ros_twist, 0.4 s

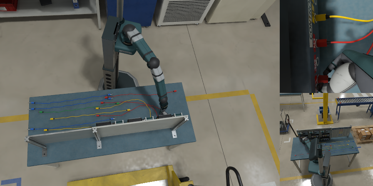R 562 -509 955, 76 -47 -44, -47 7 -88, 11, tips 14 29 124, 15 67 126, 7 43 69. Base. Camera 200 -1088 2802, 3 38 -92, 98 19 11

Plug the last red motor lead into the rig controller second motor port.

twist: {linear: {x: -0.013, y: 0.009, z: 0.005}, angular: {x: 0.00, y: 0.00, z: 0.00}}
gripper: {position: 0.012}
thumb: {thumb_x: 0.000, thumb_y: 0.000, thumb_z: 0.000}
index: {index_x: 0.000, index_y: 0.000, index_z: 0.000}
middle: {middle_x: -0.001, middle_y: 0.000, middle_z: 0.004}
cmd_vel: {linear: {x: 0.000, y: 0.000}, angular: {z: 0.000}}
